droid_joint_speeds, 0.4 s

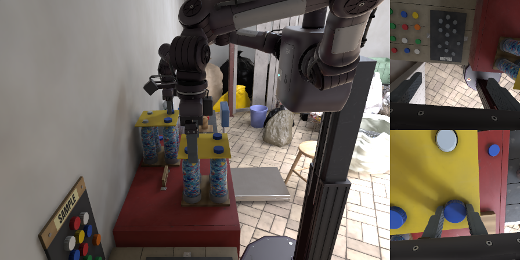R joints 103 28 -117 65 -75 19 128, 603 -238 1138, 0 0 -100, -3 -100 0, 36. L joints -17 135 12 97 -71 41 116, 454 429 1309, 0 0 -100, 0 -100 0, 110. Torso joints 929. Base. Camera 423 964 1602, 5 -90 -43, -100 -3 -4

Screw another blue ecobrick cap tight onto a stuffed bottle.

[0.03, -0.01, -0.04, 0.01, 0.03, 0.03, 0.41, 0.80, 0.00, 0.01, 0.00, -0.01, 0.00, 0.01, 0.00, 0.00, -0.003, 0.000, 0.000, 0.000]
